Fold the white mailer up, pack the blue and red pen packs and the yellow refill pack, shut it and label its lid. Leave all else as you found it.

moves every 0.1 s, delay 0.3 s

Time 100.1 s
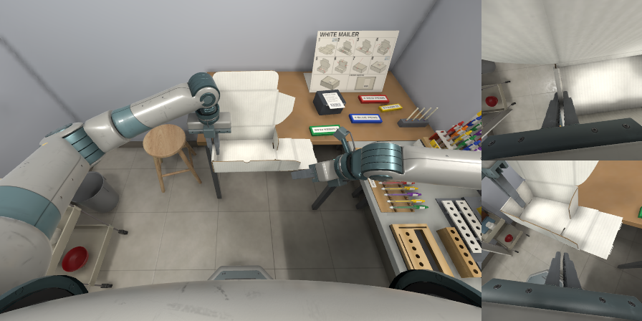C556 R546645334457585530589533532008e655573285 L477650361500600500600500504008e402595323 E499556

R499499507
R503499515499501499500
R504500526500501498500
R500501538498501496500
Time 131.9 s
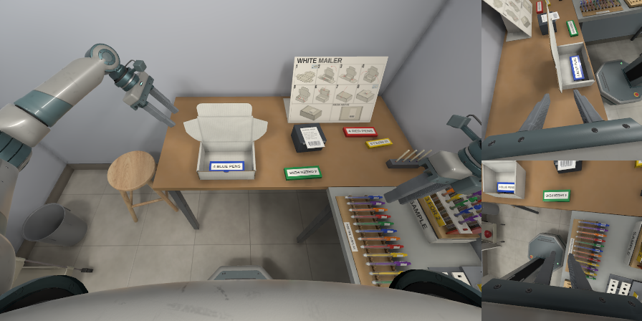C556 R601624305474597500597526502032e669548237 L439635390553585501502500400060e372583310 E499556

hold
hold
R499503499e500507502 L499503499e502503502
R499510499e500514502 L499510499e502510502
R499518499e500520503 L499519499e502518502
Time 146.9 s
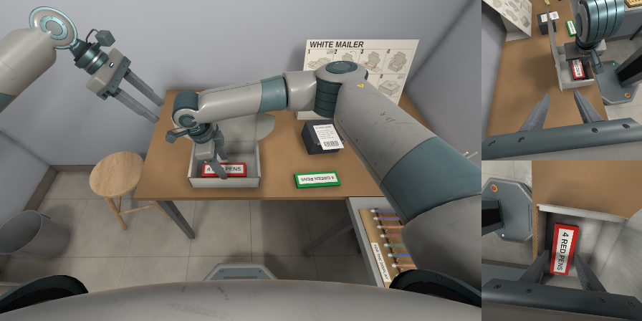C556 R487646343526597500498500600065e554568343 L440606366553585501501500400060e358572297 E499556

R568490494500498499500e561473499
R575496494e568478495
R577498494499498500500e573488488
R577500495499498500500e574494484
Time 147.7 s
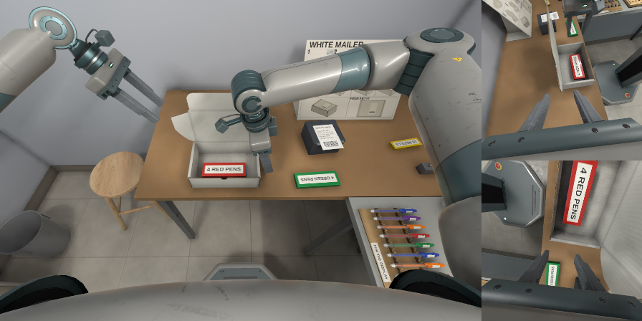C556 R529632340525597502494499600065e596552340 L439606366553585501501500400060e358572298 E499556

R575501516500498499500
R574499519500498499500e558492461
R574500520500498499500e552492460
R574500521500498499500e546494460
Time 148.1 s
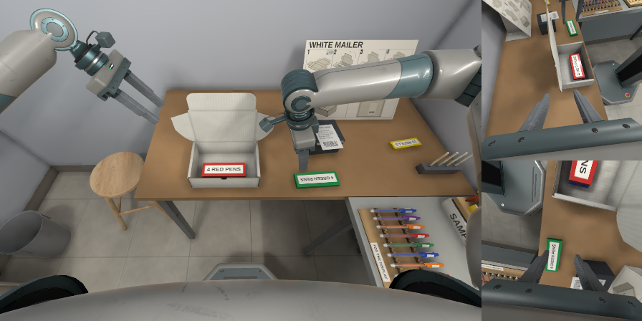C556 R555633345525597502492500600065e620551328 L439606366553585501501500400060e358572297 E499556

R573500521500498500500e542497460
R573500521501498500500e538498461
R573500520501497500500e533499462
R573500520e528500465
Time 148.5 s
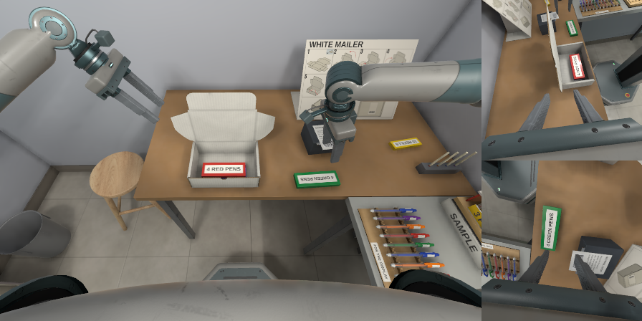C556 R578633352526597502489500599065e634549318 L439606366553585501501500400060e358572297 E499556

R574500521501498499500e523500469
R573500521501498499500e519501473
R573500521501498499500e515501477
R573500521501497499500e512501481
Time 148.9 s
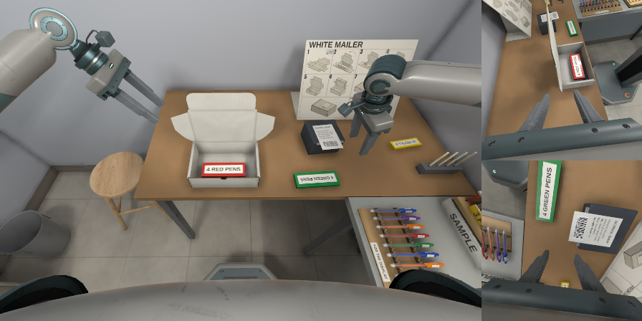C556 R603634359525597503487500599065e647548303 L439606366553585501501500400060e358572297 E499556

R573500521e509501486
R573499521501498499497e506501490
R572499521501498500500e502502496
R570499520501498500500e500502500
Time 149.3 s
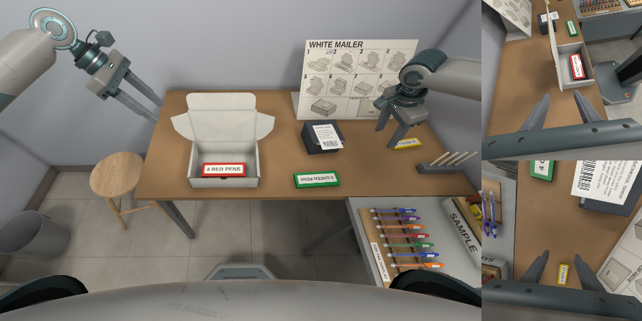C556 R629634367525597504484500599065e653548294 L439606366553585501501500400060e358572297 E499556

R561499518501498499500
R547499514501498499500
R528499509
hold
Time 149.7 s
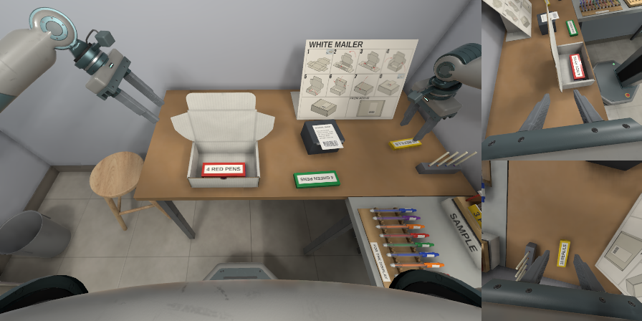C556 R654634375525597504482500598062e655549291 L439606366553585501501500400060e357572298 E499556

hold
hold
hold
hold
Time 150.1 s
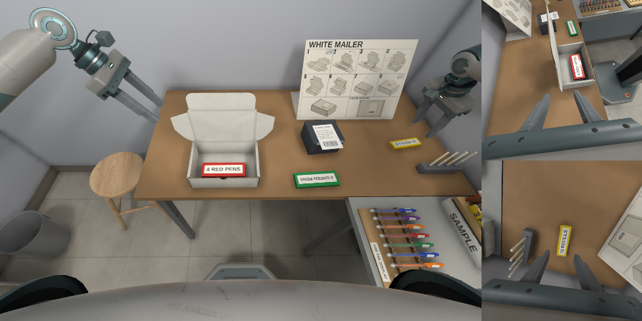C556 R664635378525597505480500598062e655549291 L439606366553585501501500400060e357572297 E499556

R500513501
R501529502
R501545501
R501551500
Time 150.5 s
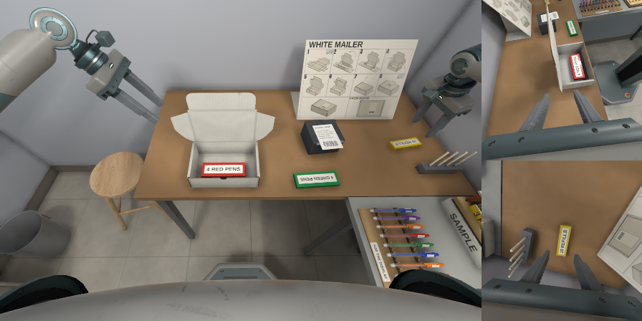C556 R664635378525597505480500598062e655549291 L439606366553585501501500400060e357572297 E499556

R499546499
R500535499e492515511
R499520499e494508509
hold
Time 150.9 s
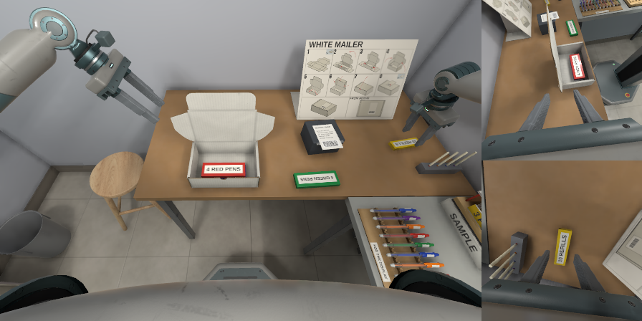C556 R665652379525597505480500598062e652557295 L439606366553585501501500400060e357572297 E499556

hold
hold
hold
R500499499500500500460
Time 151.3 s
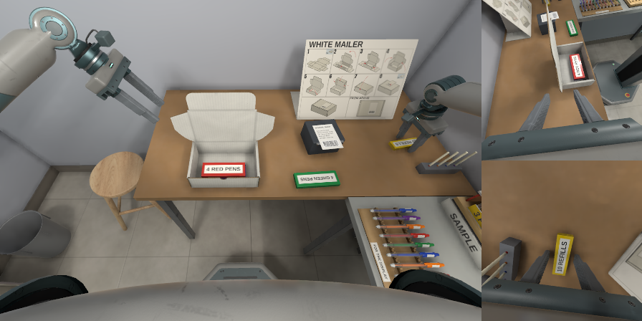C556 R664657379525597505480500598062e651558297 L439606366553585501501500400060e357572297 E499556

R500499499500500500460
R499499499500500500460
R499498499500500500490
R499491499500500500490
R499477499500500500490
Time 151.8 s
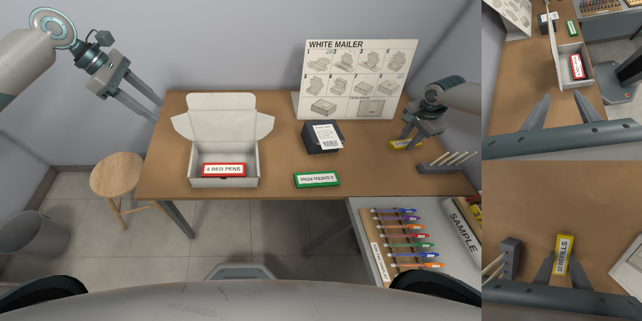C556 R665658379525597505480500598035e651558297 L439606366553585501501500400060e357572297 E499556

R500461499
R499446499
R499443499
R499449499e503481497
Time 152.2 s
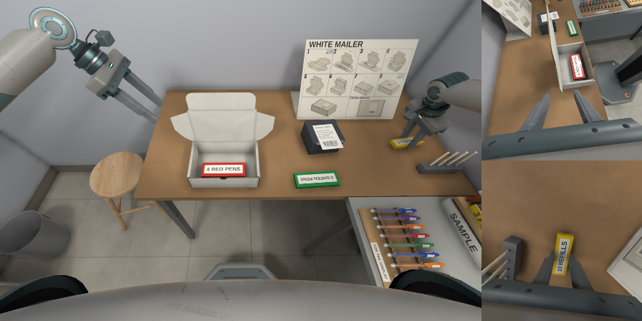C556 R664651379525597505480500598035e652556295 L439606366553585501501500400060e357572297 E499556

R499464499e501485500
R500480499
hold
hold
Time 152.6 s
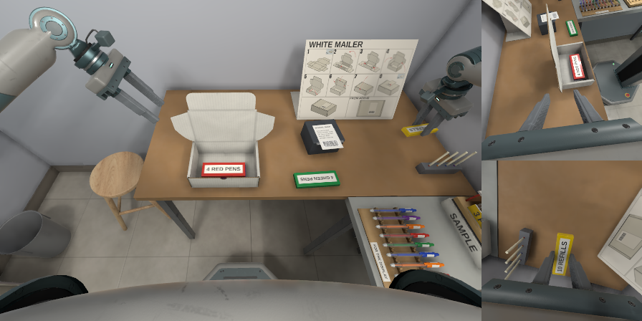C556 R664634379525597506480500598035e654549292 L439606366553585501501500400060e357572298 E499556

hold
hold
R484499494
R468499489500501500500
R448498484500502500500
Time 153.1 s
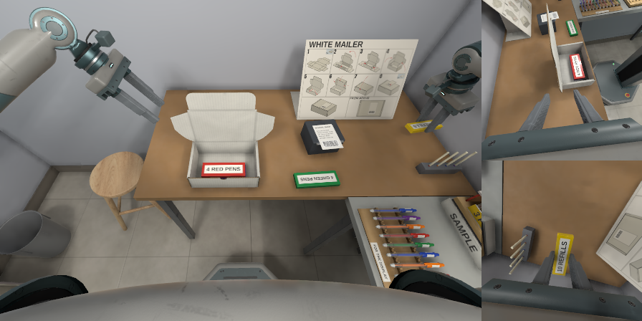C556 R664633379525597505480500598035e654548292 L439606366553585501501500400060e357572297 E499556

R437498481500502500500
R430498478500502500500e497498507
R428499477500502500500e495498511
R427499477499502501500e491497516 Le501500501
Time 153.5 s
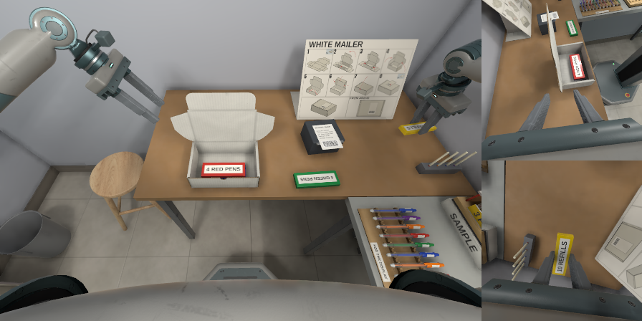C556 R653632375526596505482500598035e655548291 L439606366553585501501500400060e357572297 E499556

R428500477499502501500e488500520
R428500477499503501500e485500524
R428499477e482501528
R427499477499502501500e477499532
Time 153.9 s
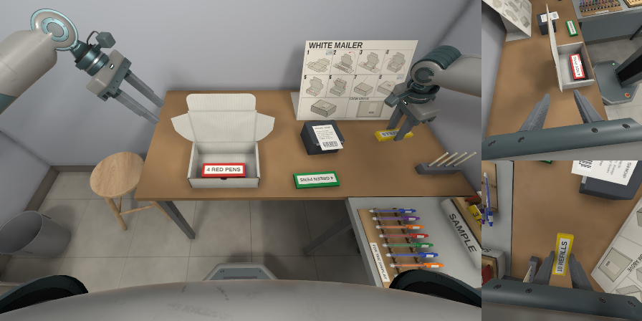C556 R631633369526596505483499599035e654548293 L439607366553585501501500400060e358572297 E499556

R427499477499502501500
R428500477499502500500
R428499477499503500500
R428500477
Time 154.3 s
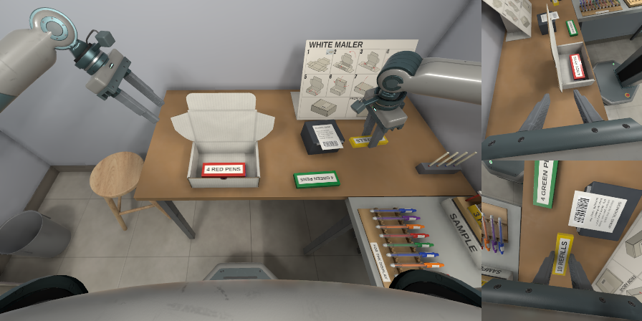C556 R606633361526596504486499599035e649548301 L439606366553585501501500400060e358572297 E499556

R428499477500502501500
R428500477500502501500e452504542
R429499478500502501500e448503541
R428499478499502500500e443503541
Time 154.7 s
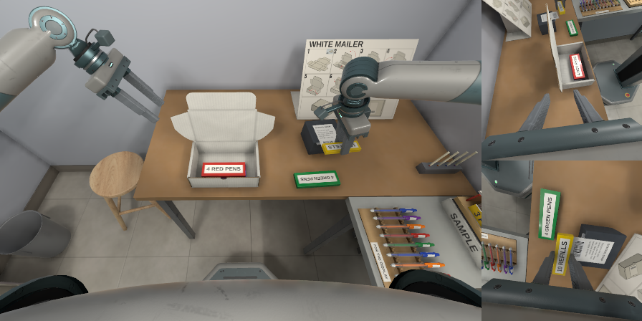C556 R581632353526596503489500599035e638548314 L439606366553585501501500400060e358572298 E499556

R428500479499502500500
R427500483500502501500
R427500487500502501500
R427499493500503501500
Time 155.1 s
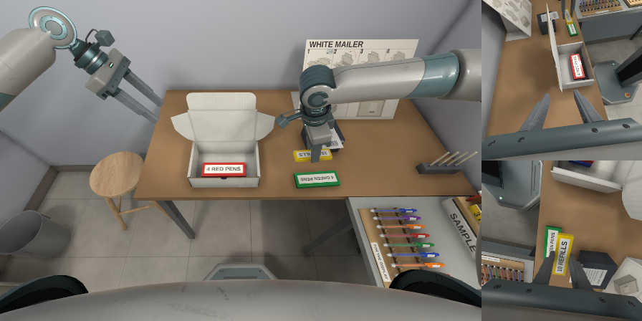C556 R556632345526596503491500600035e620549328 L439606366553585501501500400060e358572297 E499556

R426499497
R426499501500502501500e426504518
R426499502500502501500e427504513
R428499504501502501500e428503509
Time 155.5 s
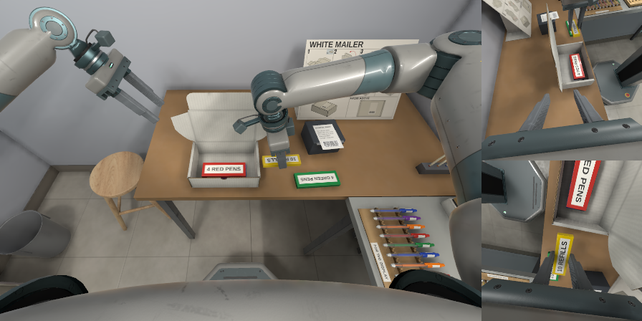C556 R530633340526596502494500600035e596552340 L439606366553585501501500400060e358572297 E499556

R431501504501502501500e432505504
R444510505
R460520506501501501500
R479532505
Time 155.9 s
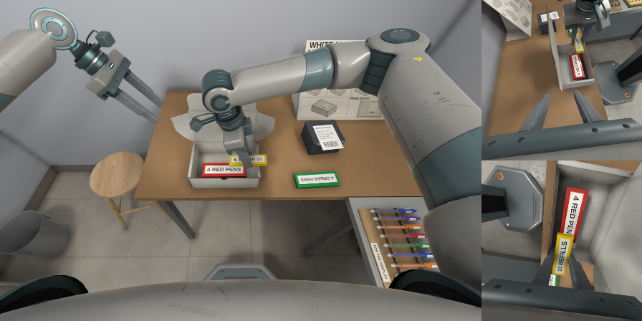C556 R504633341527596500497501600035e570554345 L439606366553585501501500400060e358572297 E499556

R493536505
R499533503
R502527501
R501516500
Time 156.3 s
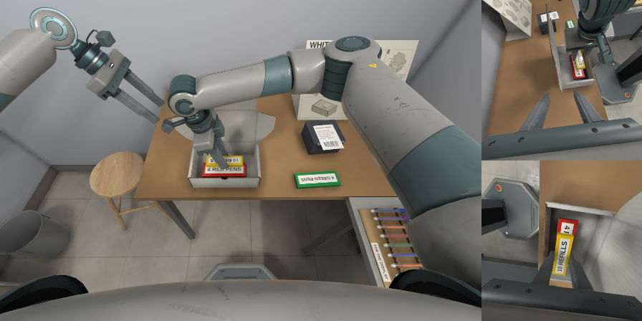C556 R488639343527596500499500600035e554558345 L440606366553585501501500400060e359572298 E499556

R501507499500500500500
hold
hold
hold
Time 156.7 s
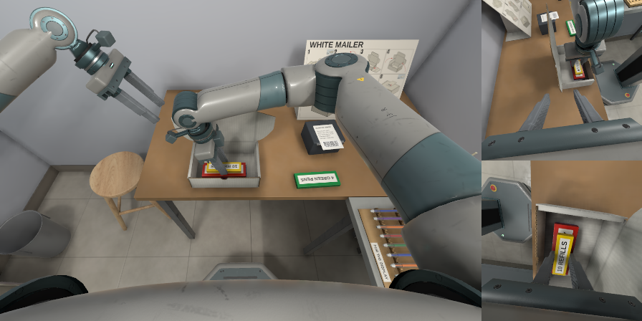C556 R487649344526597500499500600035e553565344 L440606366553585501501500400060e358572297 E499556

hold
R502499499
R503499499
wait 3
R501500499500500500510
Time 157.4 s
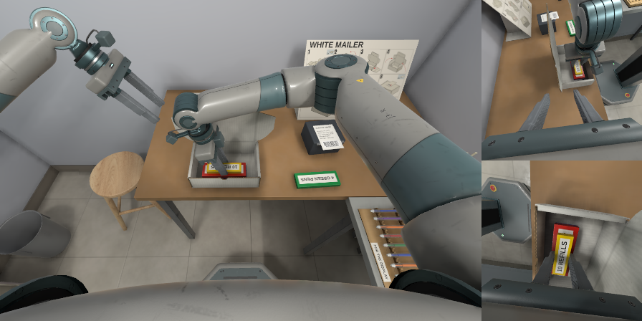C556 R488649344526597500499500600035e553565344 L440606366553585501501500400060e358572297 E499556

hold
hold
hold
R501497499
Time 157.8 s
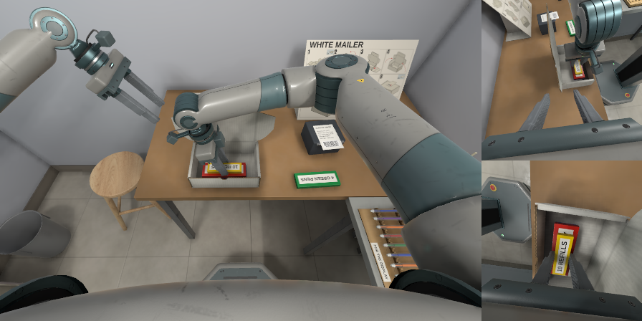C556 R488650344526597500499500600045e553565344 L440606366553585501501500400060e358572297 E499556

R501486498
R502472496
R505458493e507473504
R512452488
R525457481
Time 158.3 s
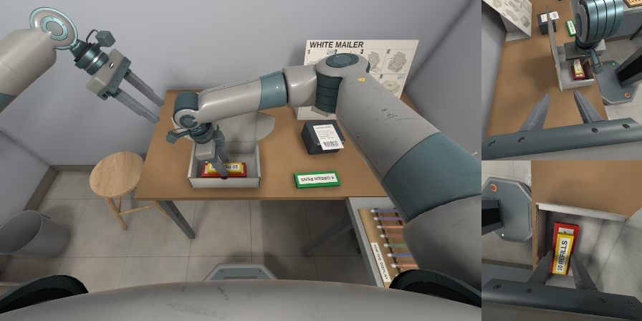C556 R488647343526597500499500600045e553565344 L440606366553585501501500400060e358572297 E499556

R538467474
R549477470
R552482469
R546486472
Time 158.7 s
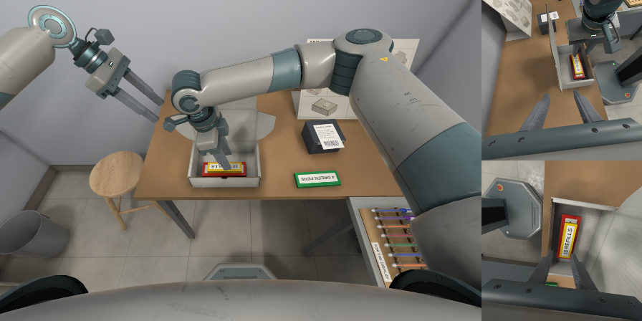C556 R493632339526597501498499600045e558554345 L440605366553585501501500400060e359571298 E499556

R535490478
R521494486
hold
hold
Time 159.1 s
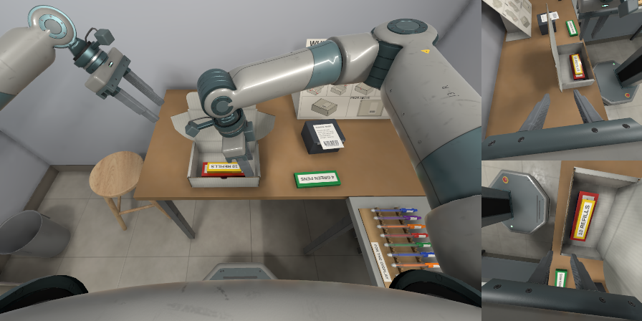C556 R510625329525597501498499600045e576550345 L439605366553585501501500400060e358571298 E499556

hold
hold
R502499499e500498500 Le502500501
R502495499e501494500 L501495499
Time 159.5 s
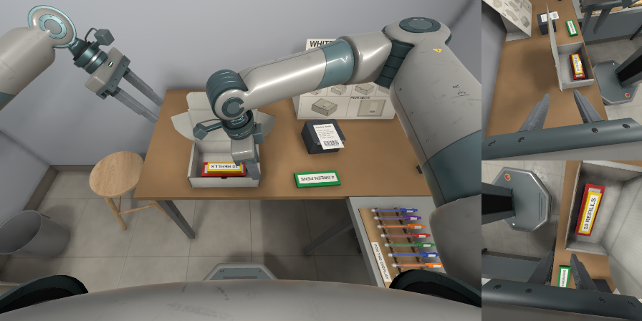C556 R513624327526597501499500600045e578549344 L439606366553585501501500400060e358571298 E499556

R501489499e500489500 L501488499e502490501
R501481499e500482500 L501480499e501482501
R501472499e500475500 L501471499e501475502
R501469499e500473500 L501469498e502474503
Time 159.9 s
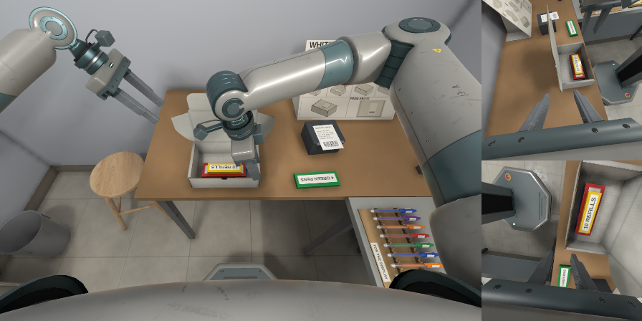C556 R513625327526597500499500600045e578550344 L439606366553585501501500400060e358572297 E499556

R501469499e500473500 L501469498e502474503
R501472499e500475500 L502471499e502475502
R501473499e500474500 L502472499e502474502
R501473499e500474500 L501472499e502474502
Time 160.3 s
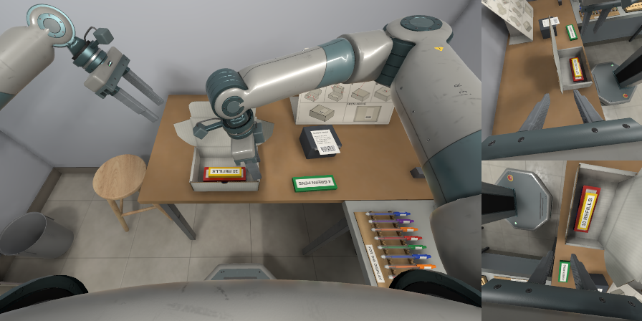C556 R513624327526597500499500600045e578550344 L439605366553585501501500400060e358573298 E499556

R501472499e500473500 L501472499e501473502
R501474498e500476500 L501474499e501476502
R501477498e500479500 L501477499e501479502
R501481499e500482500 L501480499e502482501
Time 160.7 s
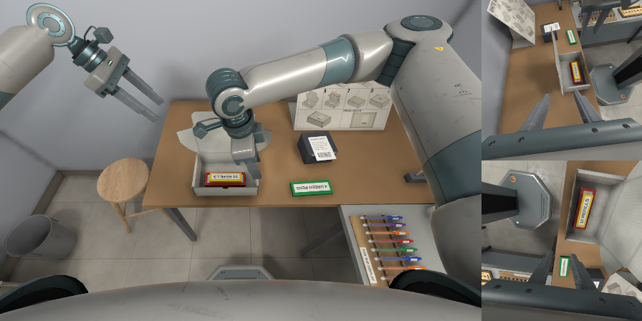C556 R513624327526597500499500600045e578550344 L440605366553585501501500400060e358573298 E499556

R501483499e500483500 L501483499e502481500
R501488499e500487500 L501487499e502484501
Le501493500
R501498499
